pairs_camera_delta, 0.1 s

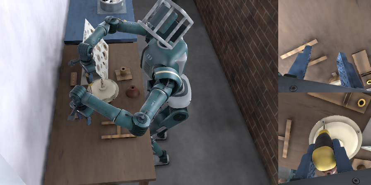R -289 -88 1495, -3 65 76, -57 -63 53, 29. L -276 138 1300, -3 64 77, -82 -45 34, 46. Base. Camera 1371, 3 -64 -76

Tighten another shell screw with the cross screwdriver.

R: position x=+0 y=+2 z=-1 rotation rx=+0.0 ry=-3.9 rz=-4.3 grip=-29 | L: position x=+0 y=+0 z=+0 | base forward=+0 left=+0 turn_left=+0.0
